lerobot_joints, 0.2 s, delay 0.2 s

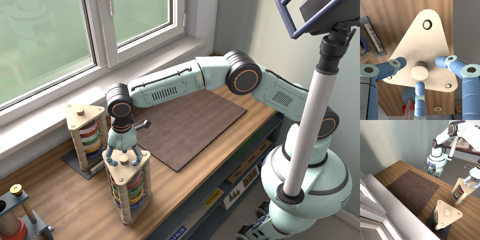R joints -56 47 55 -8 74 -81, 388 534 269, 8 0 -100, -75 66 -6, 54, tips 0 -34 147, 32 19 147, -28 17 147. Torso joints 318. Base. Camera -196 921 1041, 50 -56 -66, -74 -67 2
{"j1.pos": -55.9, "j2.pos": 46.5, "j3.pos": 54.5, "j4.pos": -7.7, "j5.pos": 74.1, "j6.pos": -80.7, "grip.pos": 38, "thumb_x.pos": 0.0, "thumb_y.pos": -34.2, "thumb_z.pos": 146.8, "index_x.pos": 32.4, "index_y.pos": 19.0, "index_z.pos": 146.7, "middle_x.pos": -28.3, "middle_y.pos": 16.6, "middle_z.pos": 146.9, "t1.pos": 318.1, "forward.pos": 0.0, "left.pos": 0.0, "turn_left.pos": 0.0}

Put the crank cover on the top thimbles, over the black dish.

{"j1.pos": -54.7, "j2.pos": 39.6, "j3.pos": 61.3, "j4.pos": -7.1, "j5.pos": 74.1, "j6.pos": -82.6, "grip.pos": 50, "thumb_x.pos": 0.0, "thumb_y.pos": -43.4, "thumb_z.pos": 146.7, "index_x.pos": 38.0, "index_y.pos": 21.5, "index_z.pos": 146.3, "middle_x.pos": -36.9, "middle_y.pos": 21.6, "middle_z.pos": 147.2, "t1.pos": 318.2, "forward.pos": 0.0, "left.pos": 0.0, "turn_left.pos": 0.0}
